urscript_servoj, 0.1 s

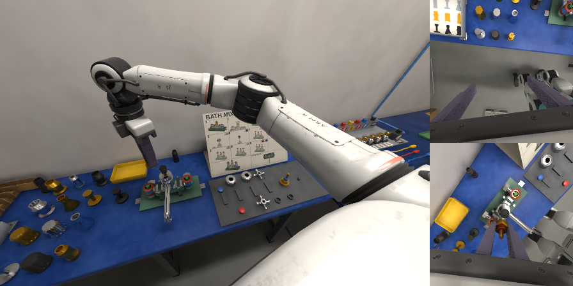R joints 94 8 -84 66 -88 99 -47, 527 -20 228, -1 0 -100, -96 -27 1, 27. L joints 111 80 -81 122 -70 113 -134, 320 360 311, 0 0 -100, 0 -100 0, 128. Torso joints 373. Base. Head -30 40. Camera 144 -42 571, 66 -38 -64, -50 -87 0
servoj([1.6486, 0.1365, -1.4596, 1.1586, -1.5441, 1.7197, -0.8165]) # right
rq_move(202) # right
servoj([1.9405, 1.3989, -1.4112, 2.1262, -1.2217, 1.9742, -2.3355]) # left
rq_move(0) # left
set_torso([0.373])
set_base([0.000, 0.000, 0.0000])
set_head([-0.5212, 0.6991])

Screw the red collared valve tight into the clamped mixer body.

servoj([1.6313, 0.0310, -1.4778, 1.0198, -1.5699, 1.6823, -0.8553]) # right
rq_move(214) # right
servoj([1.9407, 1.3993, -1.4111, 2.1256, -1.2206, 1.9737, -2.3359]) # left
set_head([-0.5187, 0.6985])
